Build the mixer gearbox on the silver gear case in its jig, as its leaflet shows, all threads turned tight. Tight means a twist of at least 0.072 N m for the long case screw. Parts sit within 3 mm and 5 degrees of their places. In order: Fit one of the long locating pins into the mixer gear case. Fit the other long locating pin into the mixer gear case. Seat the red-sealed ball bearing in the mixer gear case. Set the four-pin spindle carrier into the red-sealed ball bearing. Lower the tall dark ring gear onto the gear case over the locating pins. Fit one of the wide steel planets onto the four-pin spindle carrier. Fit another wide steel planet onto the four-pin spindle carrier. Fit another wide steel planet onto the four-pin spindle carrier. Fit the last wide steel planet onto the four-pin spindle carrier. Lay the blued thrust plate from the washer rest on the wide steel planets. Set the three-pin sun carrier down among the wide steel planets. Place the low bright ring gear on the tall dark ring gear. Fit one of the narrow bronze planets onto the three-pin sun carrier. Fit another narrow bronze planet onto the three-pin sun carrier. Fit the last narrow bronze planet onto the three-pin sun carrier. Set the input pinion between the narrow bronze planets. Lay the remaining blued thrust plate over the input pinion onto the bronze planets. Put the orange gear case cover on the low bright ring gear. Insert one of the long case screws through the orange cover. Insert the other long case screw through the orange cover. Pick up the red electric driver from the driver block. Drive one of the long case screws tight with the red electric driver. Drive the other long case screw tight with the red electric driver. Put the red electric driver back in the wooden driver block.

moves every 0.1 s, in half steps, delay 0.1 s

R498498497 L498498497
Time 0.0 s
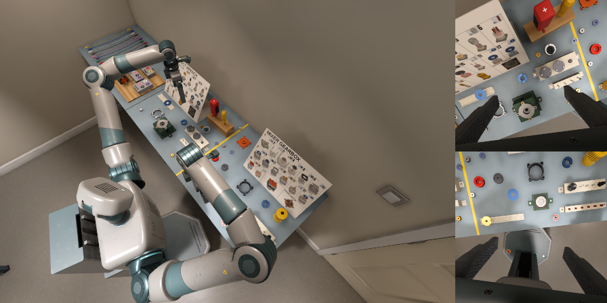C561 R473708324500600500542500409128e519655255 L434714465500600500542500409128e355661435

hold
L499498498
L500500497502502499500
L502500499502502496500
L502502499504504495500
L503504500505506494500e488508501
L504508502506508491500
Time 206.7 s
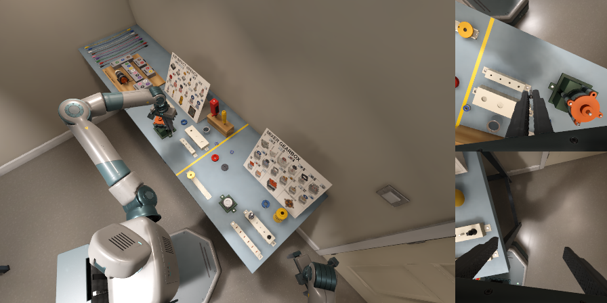C561 R574753243500600500534500406128e549697162 L413748433501600500407501537008e349659381

L385470573501538502500
L386476575501538502500
L394484569501536502500
L407496559501532502500
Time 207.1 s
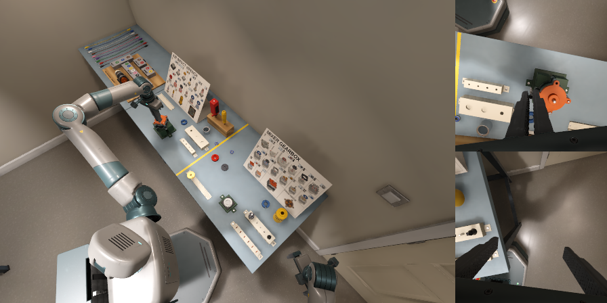C561 R574753243500600500534500406128e549697162 L395744445501600499417501555008e343663379

L432512542501524502500
L453526527501516502500
L475524513
hold
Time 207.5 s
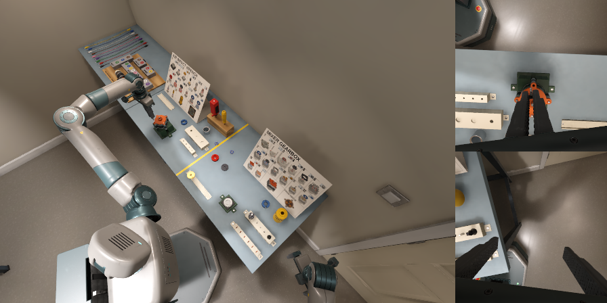C561 R574753243500600500534500406128e549697162 L385747451500600500423501564008e341667380

hold
hold
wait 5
L499502496
L499508496
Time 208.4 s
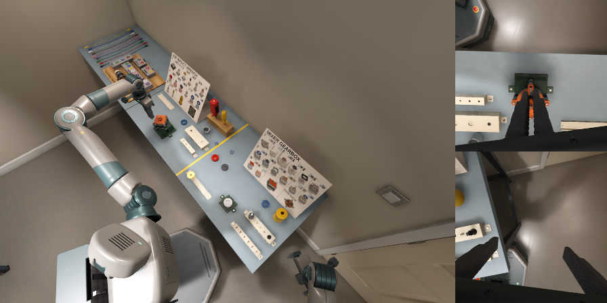C561 R574753243500600500534500406128e549697162 L385748451500600500423500564008e340668380

L499516496
L498520497
L498526497
L498530497
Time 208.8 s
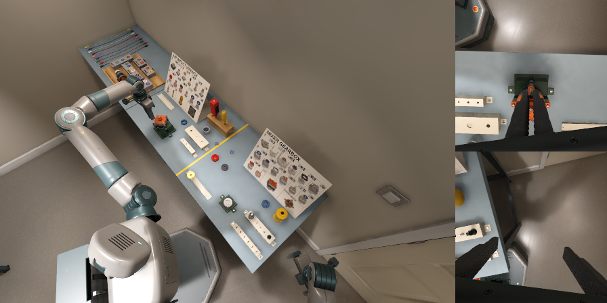C561 R574753243500600500534500406128e549697162 L385751451500600500423500564008e340668380

L500534497e499518508
L500536497e500518510
L499536498e500518510
L498534497e499516508
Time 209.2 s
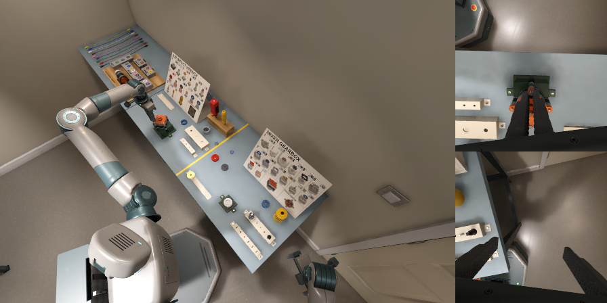C561 R574753243500600500534500406128e549697162 L385758451500600500423500564008e340671381

L499526498e500512507
L499518498
L499510498
hold
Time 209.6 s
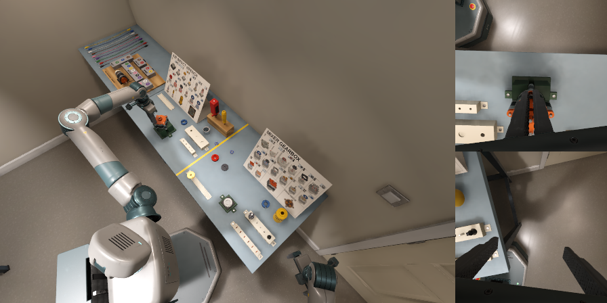C561 R574753243500600500534500406128e549697162 L385762451500600500423500564008e340673382

hold
hold
L499498498500500500510
L499498498500500500509
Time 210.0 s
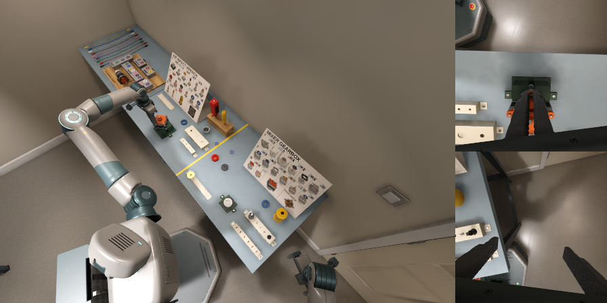C561 R574753243500600500534500406128e549697162 L385762451500600500423500564019e340673382

hold
hold
L499484496
L502462496
L514440499
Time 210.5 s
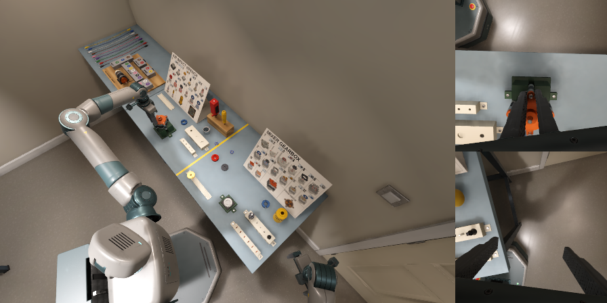C561 R574753243500600500534500406128e549697162 L385761451500600500423500564017e340672382

L538424505
L567422511500502500540
L595430515500504500540
L613438517500504500527
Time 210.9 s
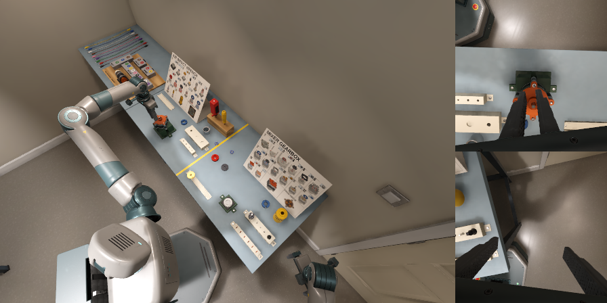C561 R574753243500600500534500406128e549697162 L390751452500600500423500564034e343669383

L623446520
L627448519502502499500
L627452519502502499500
L628454521502504499500
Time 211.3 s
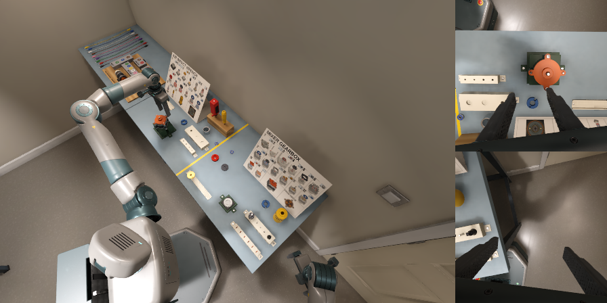C561 R574753243500600500534500406128e549697162 L412741456500600500425500566061e357668393

L630458520
L627462519e603514554
L622466518499502498500e603514547
L614470519500502497500e606502537
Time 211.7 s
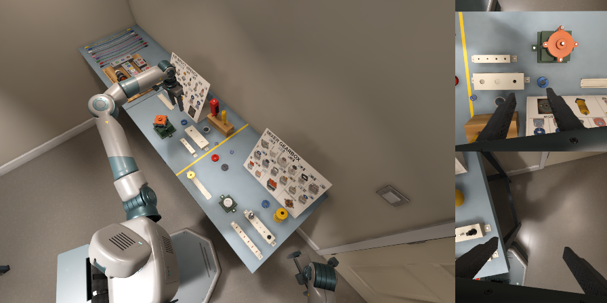C561 R574753243500600500534500406128e549697162 L433734460499600500426499567061e374670402

L612472518e612486525
L613474517500504497500e620474517
L622476518e635470509
L630478520502504499500e648474504
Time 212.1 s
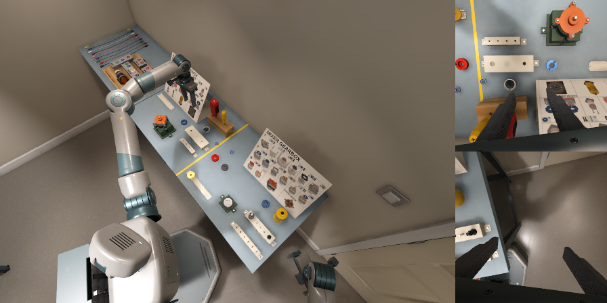C561 R574753243500600500534500406128e548697162 L448731464499600500426500568061e387668405

L633484520502504499500
L633488520
L612502515
L587514511
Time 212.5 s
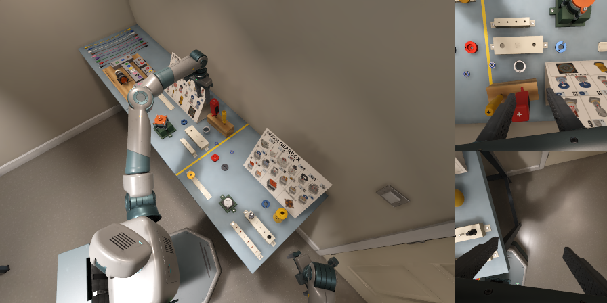C561 R574753243500600500534500406128e548697162 L469728467499600499428500569061e411665406

L553516506502502496500
hold
hold
hold
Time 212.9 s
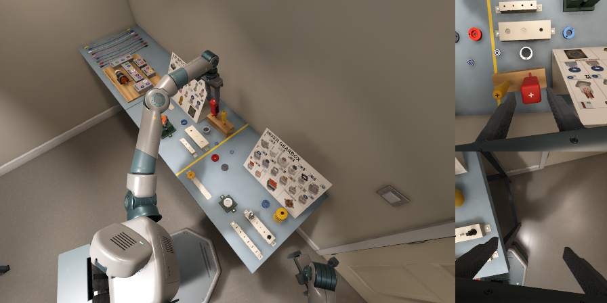C561 R574753243500600500534500406128e548697162 L481730469500600500428500570061e423667406

hold
hold
L499508498501502502500
L499522498
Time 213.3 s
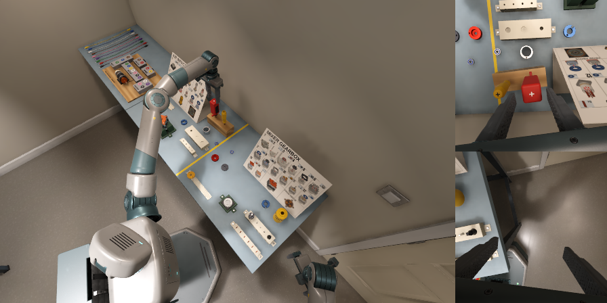C561 R574753243500600500534500406128e548697162 L481730469501600500429500570061e423667406

L499548498
L499572498500502500500
L499590498
L498600497
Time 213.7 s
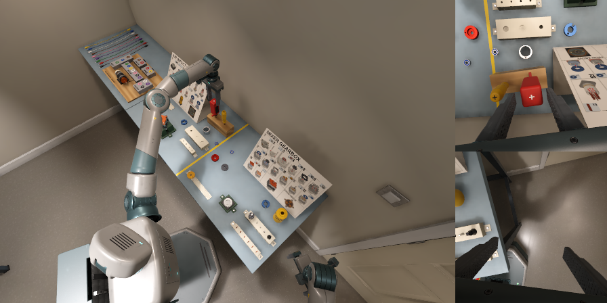C561 R574753243500600500534500406128e548697162 L481739470500600500429500571061e422670407

L498598497
L498590497
L498570497
L498548497
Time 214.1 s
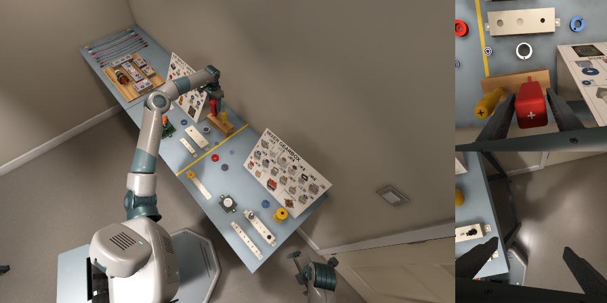C561 R574753243500600500534500406128e548697162 L481753470500600500430500571061e421674409

L498524497
hold
hold
hold
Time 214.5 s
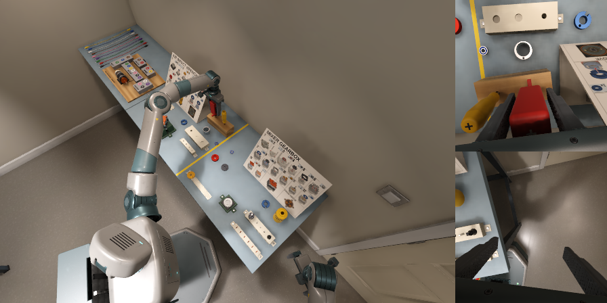C561 R574753243500600500534500406128e548697162 L481760470500600500430500571061e421676410

L498496497500500500460
L498496497500500500460
L498496497500500500460
L498496497500500500490
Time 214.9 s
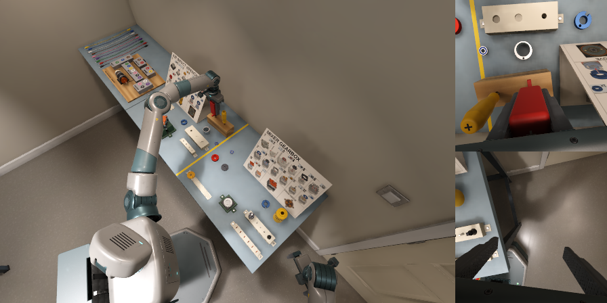C561 R574753243500600500534500406128e548697162 L481760470500600500430500571042e421676410

L498496497500500500490
L499496496500500500490
hold
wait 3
L498496497
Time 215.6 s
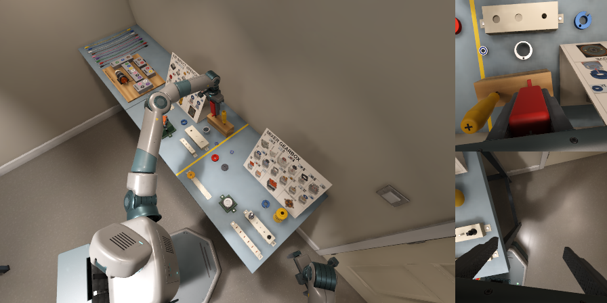C561 R574753243500600500534500406128e548697162 L481760470500600500430500571042e421676410

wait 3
L498470497
L498446497
L498416497
L496398495
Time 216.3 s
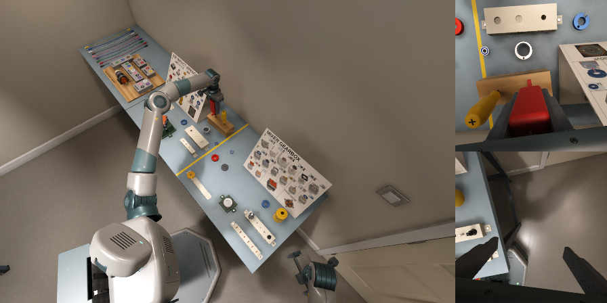C561 R574753243500600500534500406128e548697162 L481754470500600500430500571042e421674409

L491390494
L480392492e495468486
L449406487
L416420482
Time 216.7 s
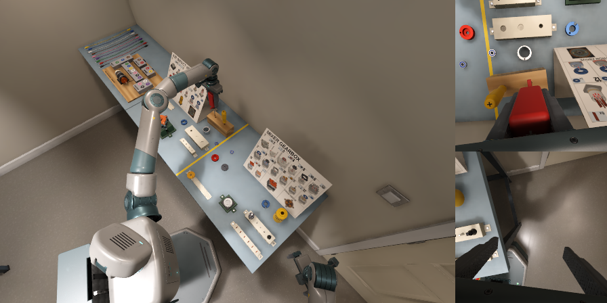C561 R574753243500600500534500406128e548697162 L478738469500600500430500571042e419668407

L384436475
L366448471
L362458469
L365464469
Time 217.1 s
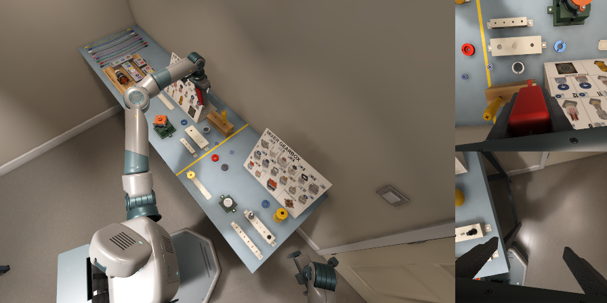C561 R574753243500600500534500406128e548697162 L459729466501600500430500571042e397666406

L366470471e386490471
L363472470e395472457
L357474470e395470450
L352476469e389484449
